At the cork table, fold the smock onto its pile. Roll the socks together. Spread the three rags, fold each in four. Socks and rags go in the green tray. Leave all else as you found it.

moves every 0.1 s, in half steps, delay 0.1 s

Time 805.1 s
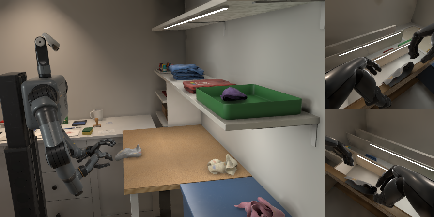C512 R418657636584531545527405515019t517529624i525565624m506564625r486565620e383610544 L414657678590530470471595509076t517500624i528407624m506407624r483407621e306611733

R506502506t500483500i502517500m500517500r499515501 L505500488
R507502509t500482500i502518500m500518500r498517501 L507500484
R507500511t500482500i502517500m500517500r499516500 L509500483e508506497
R507500511r499512500 L509500483
R509500511 L511498485
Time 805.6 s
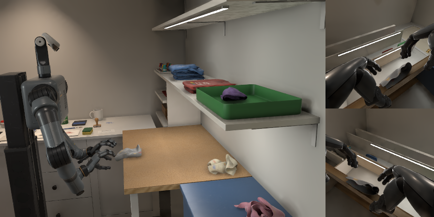C512 R419657639584531545527405515069t517504624i528590625m506590625r484589621e384611545 L416657674590531470471595509076t517500624i528407624m506407624r483407621e307613731

R509500509r500502500 L511498485
R511500509 L511498485
R511500509 L511500487
R511500509 L513500487
R511500509 L515498487
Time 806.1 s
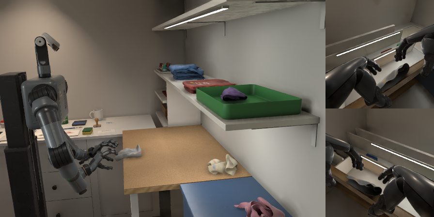C512 R422657641584531545527405515077t517500624i528593625m506593625r483593621e385612547 L419657670590530470471595509076t517500624i528407624m506407624r483407621e309615729

R511500509 L515498489
R514500507 L515498491
R516500505 L517498493
R518500505e514498507 L517496493500500502500
R518500503 L518496497
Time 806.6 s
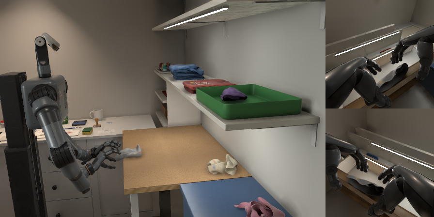C512 R426657643584531545527405515077t517500624i528593625m506593625r483593621e386612549 L423656668590531470471595509076t517500624i528407624m506407624r483407621e311617727

R518500503 L518498499
R518498501 L518498501
R518496501 L518496501
R518496501 L518496501
R518496501 L518496501
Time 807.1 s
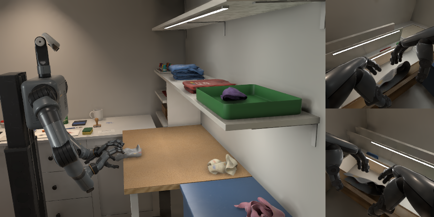C512 R431657644584531545527405515077t517500624i528593625m506593625r483593621e389611550 L428655667590531470470595509076t517500624i528407624m506407624r483407621e313619726

R518496501 L518496501
R518496501 L518496501
R514498501 L514498501
R510498501 L510498501
hold
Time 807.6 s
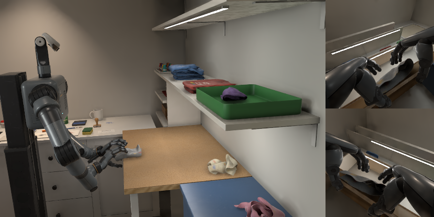C512 R435656644584531545527405515077t517500624i528593625m506593625r483593621e391610550 L433655668590531470470595509076t517500624i528407625m506407624r483407621e316620725

hold
L500500500
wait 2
Rt500504500i499495500m500495500r500496500 Lt500495500i499506500m500505500r500505500
L498500500
R498500498t500504500i499495500m500495500r500496500 Lt500495500i499506500m500505500r500505500
Rt500504500i500495500m500495500r500496500 Lt500495500i499506500m500505500r500505500
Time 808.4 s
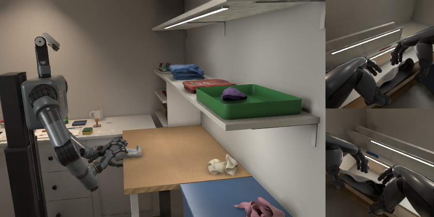C512 R436656644584531545527405515069t517503624i527588625m506589625r484589621e391610550 L433654668590531470470595509067t517496624i527413625m506411624r484411621e316620725

Rt500504500i500495500m500495500r500496500 Lt500495500i499506500m500505500r500505500
Rt500504500i500495500m500495500r500495500 Lt500495500i499505500m500505500r500505500
Rt500504500i500495500m500495500r500495500 Lt500496500i500505500m500505500r500505500
Rt500504500i500495500m500495500r500495500 Lt500496500i500505500m500505500r500505500
Rt500504500i500495500m500495500r500495500 Lt500496500i500505500m500505500r500505500
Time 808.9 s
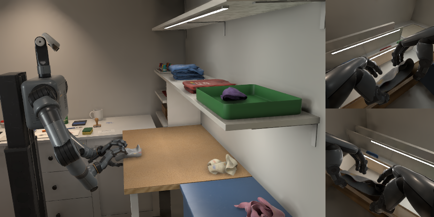C512 R436656644584531545527405515058t517508624i527582625m506582625r484584621e391610550 L433654668590531470470595509055t517490624i527420625m506417624r484417621e316620725

Rt500504500i500495500m500494500r500495500 Lt500496500i500505500m500505500r500505500
Rt500504500i500495500m500494500r500495500 Lt500496500i500505500m500505500r500505500
Rt500504500i500495500m500494500r500495500 Lt500496500i500505500m500505500r500505500
Rt500504500i500495500m500494500r500495500 Lt500496500i500504500m500505500r500505500
Rt500505500i500495500m500494500r500494500 Lt500496500i500504500m500505500r500505500
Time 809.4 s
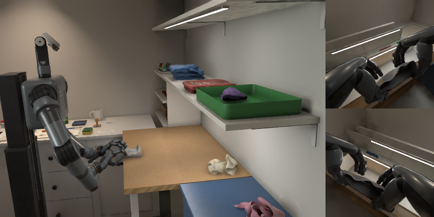C512 R436656644584531545527405515043t517514624i526574625m506572625r485575621e391610550 L433654668590531470470595509040t517483624i526428625m506426624r485426621e316620725

Rt500505500i500495500m500494500r501494500 Lt500496500i500504500m500505500r500505500
Rt500505500i500495500m500494500r501494500 Lt500495500i500504500m500505500r500505500
Rt500505500i500495500m500494500r501494500 Lt500495500i500504500m500505500r500505500
Rt500505500i500495500m500494500r501494500 Lt500495500i500504500m500505500r500505500
Rt500506500i500495500m500494500r501494500 Lt500499500i500505500m500505500r500505500
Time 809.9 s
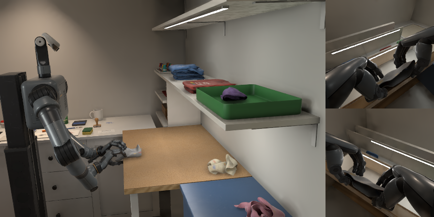C512 R436656644584531545527405515028t517521624i525566625m506563625r486566621e391610550 L433654668590531470470595509028t517478624i525434625m506434624r486433621e316620725

Rt499506500i500495500m500494500r501494500 Li500505500m500505500r500505500
Rt499501500i499495500m500493499r501494500 Li500505500m500505500r500505500
Ri499494500m500493499r501494500 Li500505500m500505500r500505500
Ri499494500m500492499r501494499 Li500505500m500505500r500505500
Ri499493499m500498498r501494499 Li500505500m500505500r500505500
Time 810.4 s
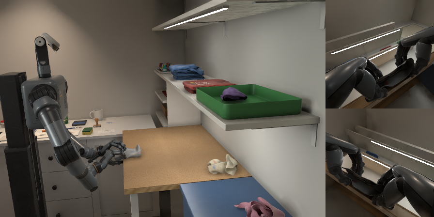C512 R436655644584531545527405515020t517522624i525560625m506557626r487557621e391610550 L433654668590531470470595509021t517479624i525441625m506441625r486441621e316620725

Ri499492499m500498498r501494500 Li499506500m500506500r500505500
Ri499492499 Li499507499m500506499r500505500
Rt500506499i500495499 Lt500499500i499508499m500507499r501506500
Rt501518496i499491496m500494498r500497499 Li500505499m500508499r501506499
R502504500t502530491i499485493m500491496r500495498 Lt500492499m500503498r501506499
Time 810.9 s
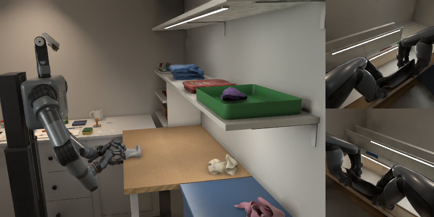C512 R435655644584531545527405514019t517521624i524556626m506557625r487551622e391610550 L433654668590530470471595509019t517481624i524445626m506445626r487447622e316620725

Rt504538487i498479491m500488495r500494497 Lt501479496i499511496m500506496
Lt502467491i499516493m500509495
Rt504538487i498479491 Lt503459486i498521490m500512494r501507497
Rt504540486i498478491m500487495 Lt504458486
Li498521490m500512494
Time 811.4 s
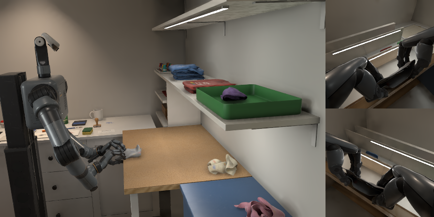C512 R435655644584531545527405514017t517522625i524555626m506556625r487550621e391610550 L433653668590530470471595509017t517481625i524448626m506447625r487449622e316620725

R500504498t504541485i498477490m500486494 L498508502t504458486i498522490
Ri498476490m500486494 Lt504458485i498523489m500513494
R498504498t504542485 Lt504458485
Rm500486494 L496506502t504457485m500514494
R498506498m500486494r500496498
R496506498t504544484i498477489m500486493
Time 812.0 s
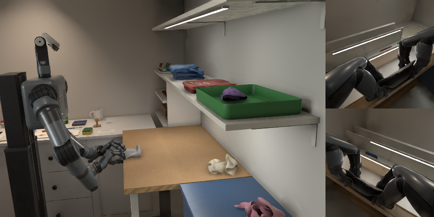C512 R435655644584529546526404513016t517521625i524553626m506554626r487549621e391610550 L433653668590530470471595509016t517480625i524447626m506448626r487449622e316620725

L494508504
R496506496m500485493 Lm500514493
R494506496
L492508503
hold
R492506495
L490508503
R492506493
R490506493
L488508505
hold
R488506493
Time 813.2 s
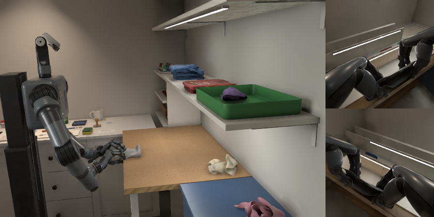C512 R435655644584529546526404513016t517522625i524554626m506555626r487549621e391610550 L433654668591529470472596509016t517480625i524447626m506447626r487449622e316620726

L486506505
hold
R487506491 L484508505
hold
R485506491 L483506507m500515493
L481506507
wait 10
R485502491 L481502507
R483496491 L480498507
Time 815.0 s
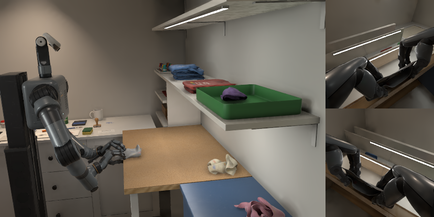C512 R435655644584529546526404513016t517522625i524554626m506555627r487549621e391610550 L433654668591529469473596509016t517480625i524447626m506447626r487449622e316620726

R483490491 L480492507
R481482491i498476489 L480484507t504456484
R481472491 L478474506
R479464491t504546483 L478464506504500502500
R479454491498502502500t504548483m500488494 L478454506504498502500
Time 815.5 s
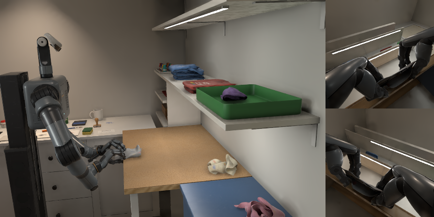C512 R436654644583531546528405514016t517519626i524550625m506551625r487546619e391609548 L433653668590531469470595509016t517482625i524450625m506450626r487451621e314620726

R479446491496502502500 L478446506504498502500r500504498
R479440491496502504500m500492496 L480438507504498504500t503450484i499516492e464480504
R481432491494502506500t503556482i499488493 L480430505506498506500e460478499
R484512503500498496500 L488510501502500498500i499507496m500502499e506504498
R500542506t503540484 Lt502460484
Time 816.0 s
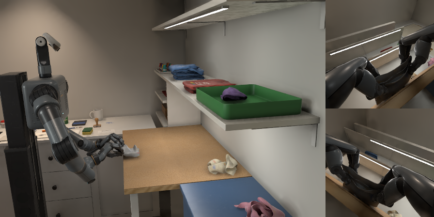C512 R434645643582535545531406516001t518527625i523544622m506544622r488545619e391604542 L432644668589534469468594510001t519476625i523459621m506459621r488457619e309616726

hold
Li499515492
Lt502464485m500507496
Rt503534487i499487494m500493497r500501501
Rt502532488i499488494m500494497 L504502498
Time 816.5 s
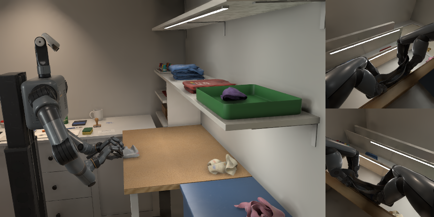C512 R433649644583532546529405515001t517529625i523546623m506546624r488545619e391607545 L431649668589534469468594510000t519471624i523454624m506454623r488457619e312618726

Rt501524492i499492496m500496498r500502501 L504502500
Rt501522493i499493497m500496498
hold
hold
Rt502521494
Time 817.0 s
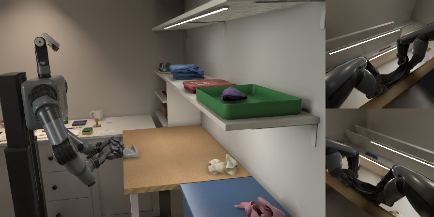C512 R433649644583533546529405515001t517530625i524548624m506548625r487547620e391607545 L432649667589534469468594510000t519471624i523454624m506454623r488457619e312619726

hold
hold
Le495502490
Le482508467
Le473510448
L502502498e474510440
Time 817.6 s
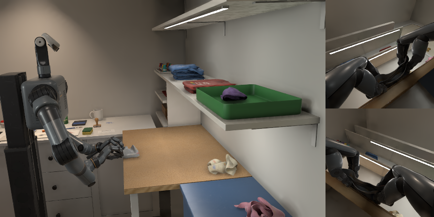C512 R433649644583533546529405515001t517530625i524547624m506548625r487547620e391607545 L432649668589534469468594510000t519471624i523453624m506454623r488457619e310619723

Le478508440
Le482506441
Le484504441
Le488504439
Le490502441
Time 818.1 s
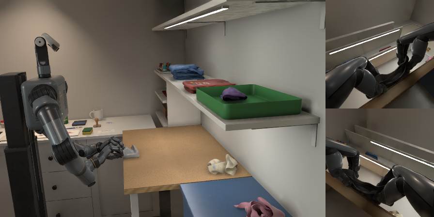C512 R433649644583533546529405515001t517530625i524547624m506548625r487547620e391607545 L432649668589534469468594511000t519471624i523454624m506454623r488457619e304621707

R502494500 L502496498e495500460
R502488500 L502490500e495498480
R502482500 L502480500e495498492
R502476502 L502472500e492496497
R504470500 L504466500e492496499
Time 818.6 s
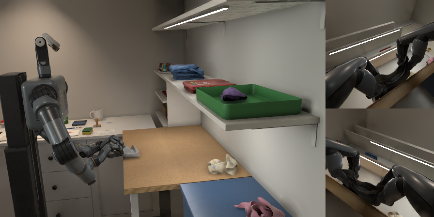C512 R434646644583533546529406515001t517530625i524547624m506548625r487547620e391606544 L432646667589534469468594511000t519471624i523454624m506454623r488457619e302621698

R506464500 L508460501
R508462501498500504500 L510458501502500504500
R512462501498500506500 L512458501502500506500
R516460501495500508500 L516458501503500508500
R518458501493500512500 L518460501505500510500
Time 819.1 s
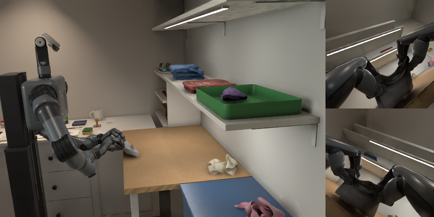C512 R436636644582536545532407517001t517530625i524547624m506548625r487547620e392602540 L435636668588537470465593512000t519471624i523454624m506454623r488457619e301620699

R518460499491500513500 L518460501505498512500
R518460499491500513500 L518460501507498515500
R518458501493500514500 L518458503507500515500
R516458501493500514500e511468487 L516458503505500514500
R514458501491502511500 L514456503505500514500
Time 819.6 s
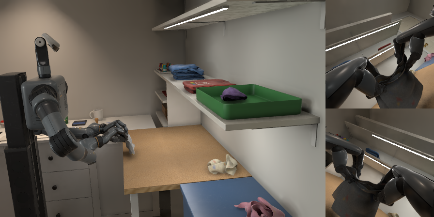C512 R440626644577549542543413523001t517530625i524548624m506548625r487547620e394594535 L439626668583549472454587516000t519471624i523454624m506454623r488457619e302621701

R514458499491500511500 L514456503505500514500
R514458499493500514500t502523493i499491496m500494497 L514456503505498514500
R512458499493500514500t502526491i499489495m500493497 L512458501505498514500
R510462499493500512500t503529489i499487494m500493496r500499500 L510462501505500512500
R508470499493502510500t503531488i499485493m500492496 L508468503505500510500
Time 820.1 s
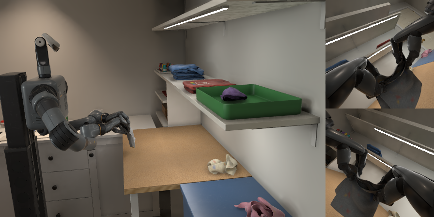C512 R444614644569562538554421530001t517531625i524548624m506548625r487547620e396586532 L443614668574562475441578520000t519471624i523453624m506454623r488457619e309623707

R506478498495502508500t504534486i499484492m500491495r500498499 L506476504503500508500
R504484498498500506500t504537484i499482491m500490495r500498499 L504484502502500506500
R504492496 L502492502502500504500
R502498496
hold
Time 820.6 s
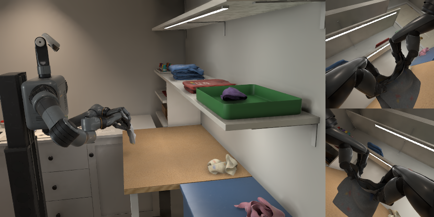C512 R445609644565567536559425532000t517531625i524548624m506548625r488545619e397582531 L443609668570567476436574522000t519471624i523453624m506454623r488457619e315625711

hold
Rm500490494
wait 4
R500498496e504490502 L500498504
R500492496e504482500 L500490502e498488502
R502482496e502476500 L500482502e498478502
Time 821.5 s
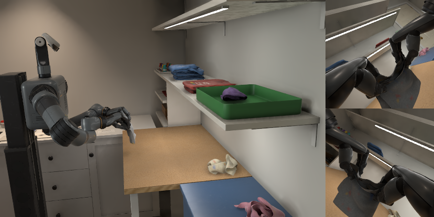C512 R445609644565566536558425532000t517531625i524548624m506548625r488545619e397581531 L443608668570567476436574522000t519471624i523453624m506454623r488457619e316625711

R502472496e500470500 L500472502e498470500
R500464498e500462500 L500464504e500464502
R500456498e500458498 L500456504e502460502
R502450496e498456498 L500448502e506460504
R502454496e498456498 L500454502e504460502
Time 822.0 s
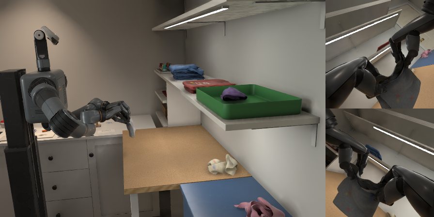C512 R445599645565566536558425532000t517531625i524548624m506548625r488545619e398573531 L443598668570567476436574522000t519471624i523453624m506454623r488457619e316617711

R500462496e500460500 L500462502e500460502
R500462498e500460500 L502462504e500460502
R502460498e500460500 L502460504e500458502
R502460496e498458500 L500460502e498458500
R500462496e498458498 L500462502e498458500
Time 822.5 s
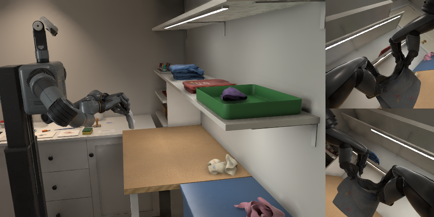C512 R445587645565566536558425532000t517531625i524548624m506548625r488545619e398561531 L443586668570567476436574522000t519471624i523453624m506454623r488457619e317606712

R500460496e500458500 L500460502e498458502
R500462498e500460500 L500462504e498458502
R502460498e500458500 L500460504e500458502
R502462496e498460500 L500462502e500458502
R502462496e498458498 L502460502e500460502
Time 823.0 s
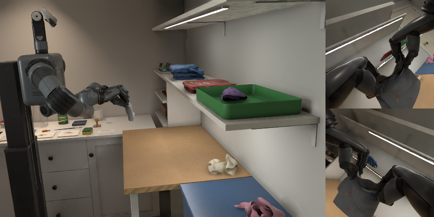C512 R445575645565566536558425532000t517531625i524548624m506548625r488545619e398550531 L443575668570567476436574522000t519471624i523453624m506454623r488457619e316594712

R500462496e500460500 L500462502e498458500
R500462496e500460500 L500462502e498458500
R500462498e500460500 L500462504e500458502
R502462498e500458500 L502460504e500458502
R502460498e500458500 L502460504e500458502
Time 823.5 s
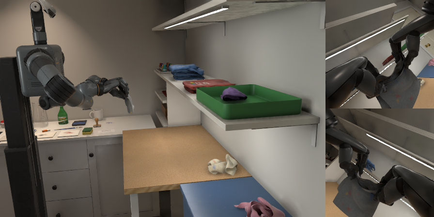C512 R445564645565566536558425532000t517531625i524548624m506548625r488545619e398539531 L443564668570567476436574522000t519471624i523453624m506454623r488457619e316583712

R500458496e498458498 L500460502e500458502
R500460496e498458498 L500462502e498460502
R500462496e500460500 L500462502e498460500
R502464496e500460500 L500462502e498460500
R502464498e500460500 L500464504e498458502
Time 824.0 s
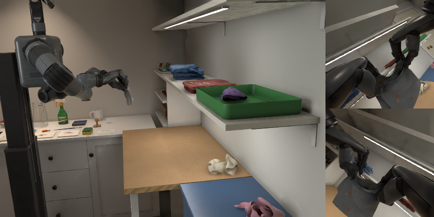C512 R445554644565566536558425532000t517531625i524548624m506548625r488545619e398527531 L443554668570567476436574522000t519471624i523453624m506454623r488457619e316572712

R502470498e498462500 L500470504e494458500
R500478498e498470500 L502480504e494464500
R500488496e498482500 L500490502e496478500
L500496502
R502502496
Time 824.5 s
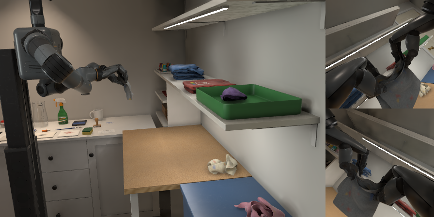C512 R445547645565566536558425532000t517531625i524548624m506548625r488545619e398519531 L443547668570567476436574522000t519471624i523453624m506454623r488457619e315562711

hold
hold
hold
hold
B500500497
B500500490
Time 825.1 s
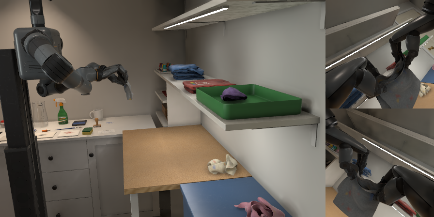C512 R445547645565566536558425532000t517531625i524548624m506548625r488545619e398519531 L443546668570567476436574522000t519471624i523453624m506454623r488457619e316563711

B501500482
B501500474
B501500467
R500500494498502500500 L500500500 B501500460
L500500500 B501500454
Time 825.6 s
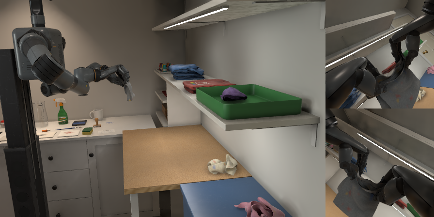C512 R446547634568567530561425526000t517531625i524548624m506548625r488545619e390519526 L446547658568567470439574527000t519471624i523453624m506454623r488457619e321563712

B501500448
R500502496 B501500443
R500502494 B502500438
B502500433
B502500428
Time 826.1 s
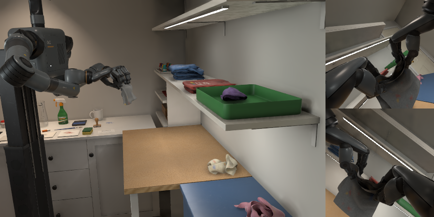C512 R443547613573567516565426515000t517531625i524548624m506548625r488545619e366519517 L448546636561567458445574538000t519471624i523453624m506454623r488457619e337563712

B502500424
L500500502 B502500421
L500500502 B502500419
B502500418
B502500416
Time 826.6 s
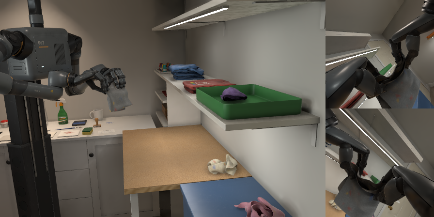C512 R430547578574567493566426493000t516531625i524548624m506548625r488545619e331519511 L442546599545567441460574554000t519470624i523453624m506454623r488457619e359563707

B502500415
B502500416
B502500418
B502500419
B502500422
